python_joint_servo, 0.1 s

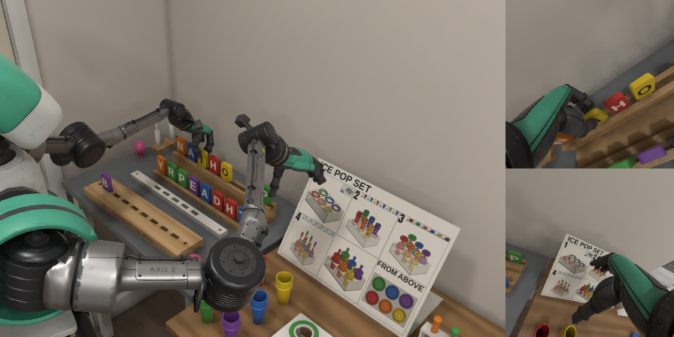R joints 78 27 -68 87 42 -75 60, 622 -52 309, 13 11 -99, 99 -4 12, 96, tips 15 -12 123, 21 106 124, 4 106 125, -13 107 122, -28 104 102. L joints 51 28 -5 40 26 -56 -5, 647 479 110, -1 -1 -100, -97 -23 1, 8, tips 15 -35 124, 24 -59 125, 6 -58 125, -10 -40 65, -21 -39 59. Torso joints 346. Base. Camera -9 -835 993, 46 70 -54, 84 -53 2
right.servo_j([1.358, 0.473, -1.184, 1.511, 0.735, -1.310, 1.043])
right.gripper.move(0.096)
right.move_thumb(0.015, -0.012, 0.123)
right.move_index(0.021, 0.106, 0.124)
right.move_middle(0.004, 0.106, 0.125)
right.move_ring(-0.013, 0.107, 0.122)
right.move_little(-0.028, 0.104, 0.102)
left.servo_j([0.897, 0.497, -0.094, 0.703, 0.450, -0.974, -0.096])
left.gripper.move(0.008)
left.move_thumb(0.015, -0.035, 0.124)
left.move_index(0.024, -0.059, 0.125)
left.move_middle(0.006, -0.058, 0.125)
left.move_ring(-0.010, -0.040, 0.065)
left.move_little(-0.021, -0.039, 0.059)
torso.move(0.346)
base.move(0.000, 0.000, 0.000)

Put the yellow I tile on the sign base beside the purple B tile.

left.servo_j([0.894, 0.498, -0.094, 0.710, 0.450, -0.978, -0.094])
left.gripper.move(0.000)
left.move_thumb(0.017, -0.051, 0.118)
left.move_index(0.023, -0.052, 0.123)
left.move_middle(0.006, -0.051, 0.122)
left.move_ring(-0.010, -0.040, 0.062)
left.move_little(-0.020, -0.039, 0.056)
